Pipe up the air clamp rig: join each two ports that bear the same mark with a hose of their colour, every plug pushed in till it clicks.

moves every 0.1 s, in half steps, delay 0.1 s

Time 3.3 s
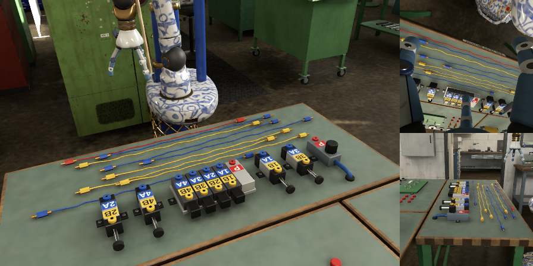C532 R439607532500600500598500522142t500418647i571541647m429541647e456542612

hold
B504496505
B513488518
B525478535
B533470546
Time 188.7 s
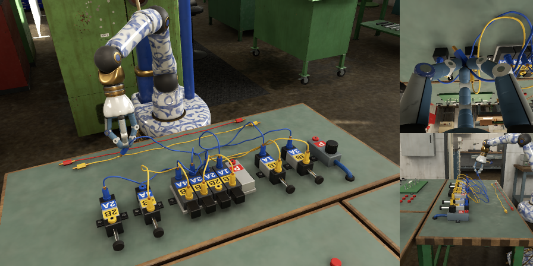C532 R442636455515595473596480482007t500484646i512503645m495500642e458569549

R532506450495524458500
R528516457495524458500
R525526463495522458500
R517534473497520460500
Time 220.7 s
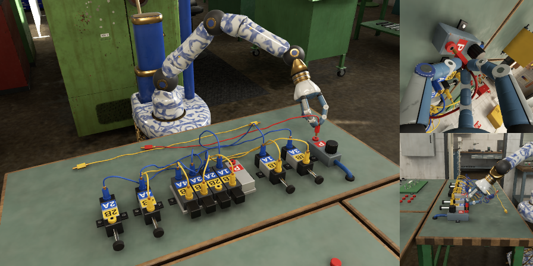C532 R597648500525574437529433432009t500483647i510505645m490504645e513579578

R497508495
R497508495
R499508496
R500508498
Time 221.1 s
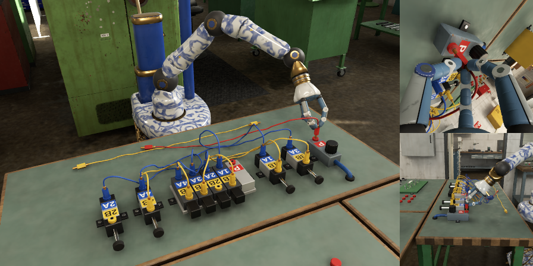C532 R596650500524574437529433432009t500483647i510505645m490504645e513580578

hold
R500502502
hold
hold
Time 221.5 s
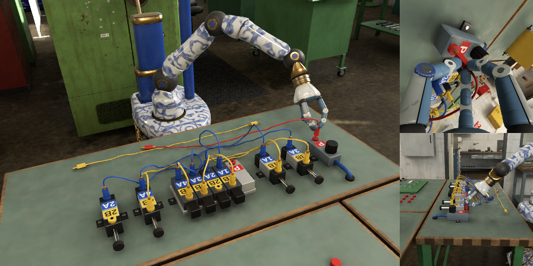C532 R596651500524574437529433432010t500483647i510505645m490504645e514580578

R500510500
R500518502
R500524502
R500528502
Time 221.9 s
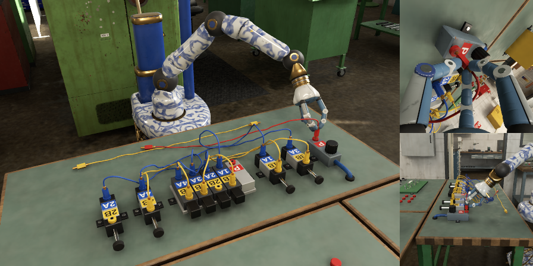C532 R596652500524574437529433432011t500483647i510507645m491506646e514580578

R499528504i492496496m508496496
R499534506i493493496m508494496
R499538504i493493496m508493496
R500540502m508492496
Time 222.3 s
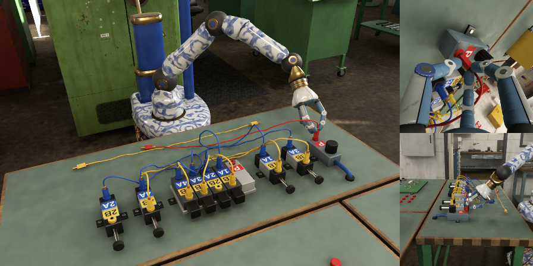C532 R596655501525573437529432433015t500483647i509512646m491511646e515580579

R500534502
hold
R503520495
R504510491
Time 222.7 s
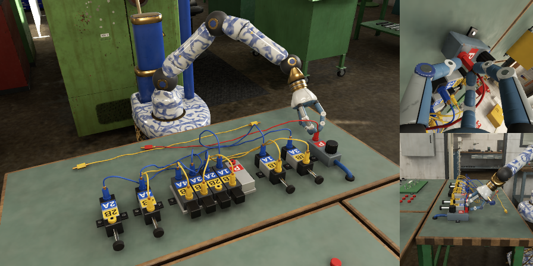C532 R595656502525573436529431433020t500483647i510516646m491515646e515581580

R505500489
R505494489
R502492490
R501492494i493497497m507497497
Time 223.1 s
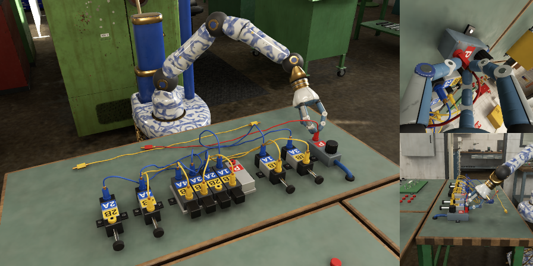C532 R596654500524574437529433432011t500483647i510507645m491506645e515581579

Ri492500497m506499498
Ri492502498
Ri493502498m506499498
Rm506498497
Rt500499500i506504501m494505501
Rt500498500i508506501m491507501
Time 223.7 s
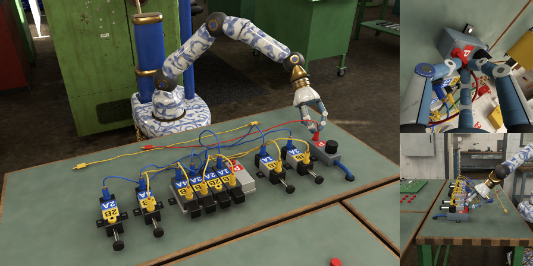C532 R596654500524574438530433432010t500483647i510505645m490504646e515581578

R500496500i509506501m491508501
R499494504i504502501m495504501
R496492509i500500501m499501500
R492484515i499499500
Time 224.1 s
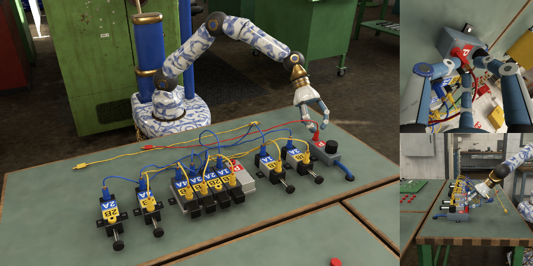C532 R596653500524574437529433432024t500481647i518511647m482510647e514580578

R491476521
R488472524503498505500
R482468523504496507500m501499500
R470476514510490517500
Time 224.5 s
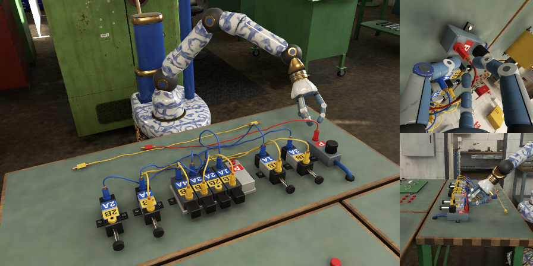C532 R594648505523575439532434431023t500481647i517510647m483510646e511577580

R457486507516482526500
R438494502521478532500
R419496502523478534500
R399498501523478534500
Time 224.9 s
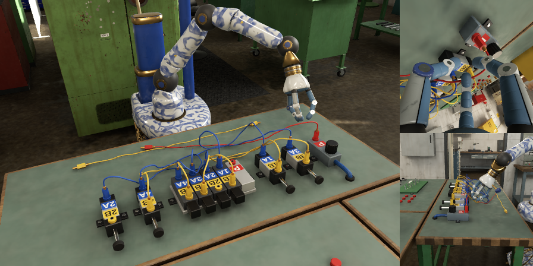C532 R583645506516585450551450430022t500481647i517510647m483509646e505573576

R387504500525476535500
R381506501523478534500
R379508501521480532500
R377510500519480531500
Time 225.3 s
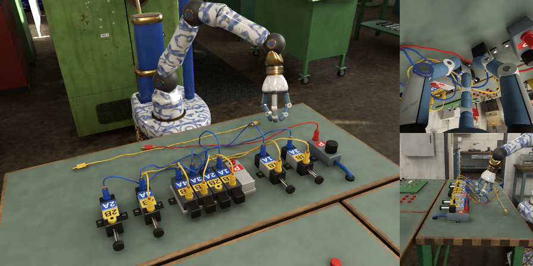C532 R563646507503593464570472434022t500481647i517510647m483509646e494568573

R377512500519482531500
R377512500520482529500
R377512500520482529500
R377514500518482529500
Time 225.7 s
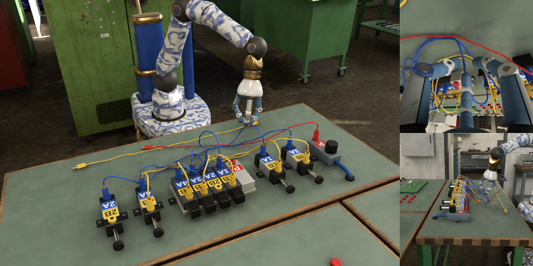C532 R533648507486597478583499444022t500481647i517510647m483509646e484564573

R379516501518482529500
R379516501518482529500
R377516500520482529500
R377518500519482531500
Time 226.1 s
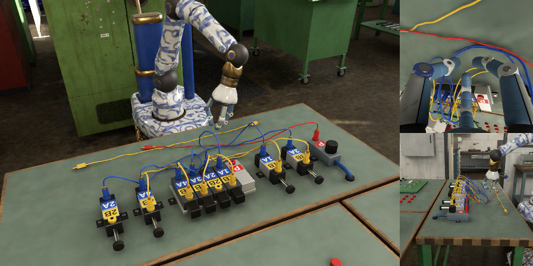C532 R507651508470594487588522458022t500481647i517510647m483509646e477561573

R379520499519480533500
R383522500520478536500
R387522500522476536500
R400522499522476536500
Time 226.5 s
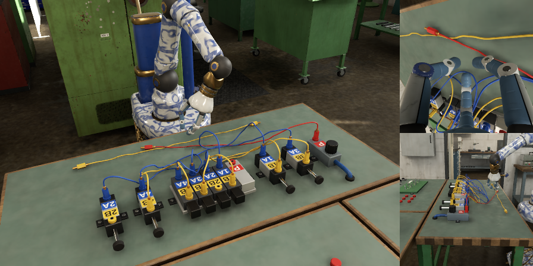C532 R482655508450587494585547477022t500481647i517510647m483509646e474561572

R414522499522478536500
R439520498519480531500
R461516499515484524500
R475512500510488517500
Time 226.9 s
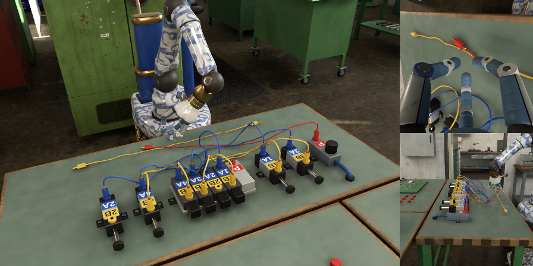C532 R465659508433574497574567498022t500481647i517510647m483509646e477563568

R485510501506492512500
R494506501
hold
hold
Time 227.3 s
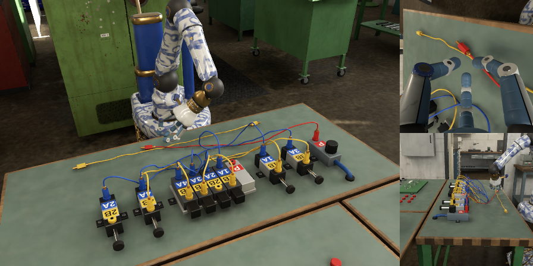C532 R463660508428570496569572504022t500481647i517510647m483509646e479564566

R478510499
R455522500500498502500
R453532499
R463538500e511508486
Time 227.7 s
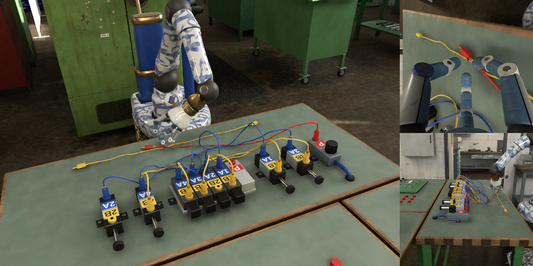C532 R457664507428569495569572504022t500481647i517510647m483509646e478564565

R476536498500498500500e513510487
R484528498
R490520500500500500500
R494514501
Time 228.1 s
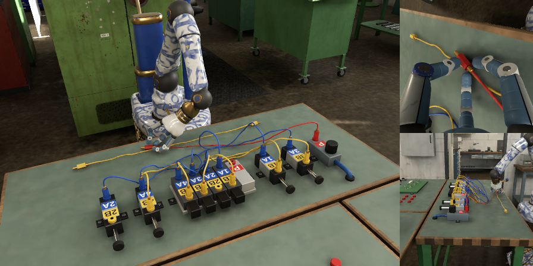C532 R452670507427569495568573505022t500481647i517509646m484509646e480566562

Ri500502501
Ri501504502m499504502
Ri501506502m499505502
Ri502507502m499506502
Rt500502500i489497499m510498500
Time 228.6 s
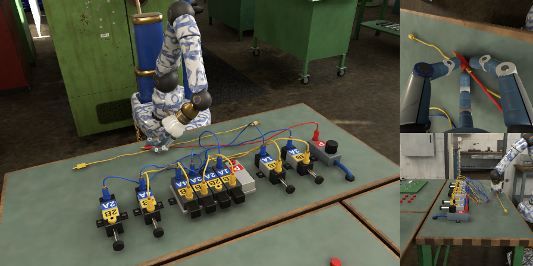C532 R452671507428569495569573504019t500481647i515505645m484505645e481566561

Ri484496494m516495494
Ri486496495m514496494
Ri492499497m508501497
Rm508502498
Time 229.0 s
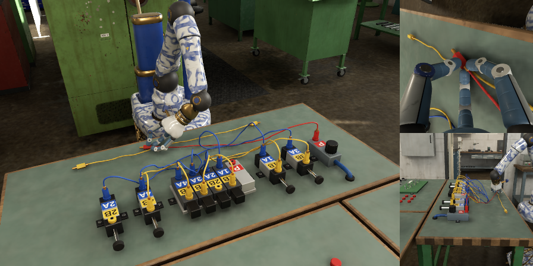C532 R451672507428569495569573504009t500482647i509502644m490502645e481566561

Rt500501500m507503498
Rt500502500i493499497
Rt500502499
Rt500502499i493498497m506504499
